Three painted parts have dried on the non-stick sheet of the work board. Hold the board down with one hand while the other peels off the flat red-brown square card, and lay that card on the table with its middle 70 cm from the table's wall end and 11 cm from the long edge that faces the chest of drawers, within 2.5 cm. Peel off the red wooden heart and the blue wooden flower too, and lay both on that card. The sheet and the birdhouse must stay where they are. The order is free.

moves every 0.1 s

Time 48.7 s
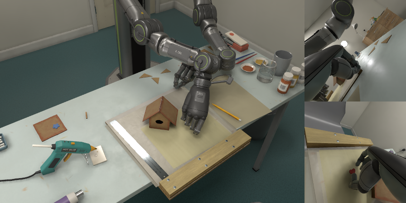C543 R543700431491600501475499403016t521532628i520580630m507552588r488548578l475546571e496647522 L531700493442570459577564501000t517443644i528437650m508436651r488451574l474453567e569663592

R498504502500503501500
R498506502500504501500
R499507502
R499507502
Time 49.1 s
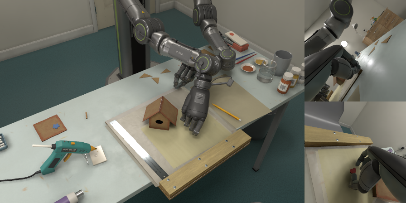C543 R543702431491600501472499404016t521532628i520580630m507552588r488548578l475546571e497646522 L531700493442570459577564501000t517443644i528437650m508436651r488451574l474453567e569663592

R499506502
R499504502
hold
hold
hold
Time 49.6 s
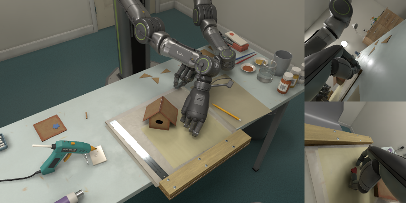C543 R542703431491600501471498404016t520532628i520580629m507552588r488548578l475546571e498646522 L531700493442570458577564501000t517443645i528437650m508436651r488451574l474453567e569663592

R499499502
R499497502
R500497501
hold
hold
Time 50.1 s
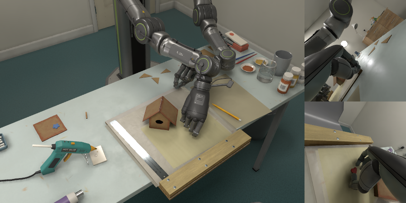C543 R543703431491600501471499404016t520532628i520580629m507552588r488548578l475546571e498646522 L531700493442570459577564501000t517443644i528437650m508436651r488451574l474453567e569663592

hold
hold
Rt500503500i500497500
Rt500505500i500495500
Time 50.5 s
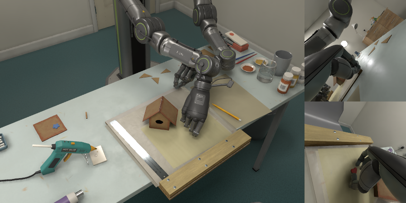C543 R543703431491600501471499404014t521533628i520579630m507552588r488548578l475546571e498645522 L531700493442570459577564501000t517443644i528437650m508436651r488451574l474453567e569663592

hold
Ri501495500
Ri501495500
Rt500501500i501495500
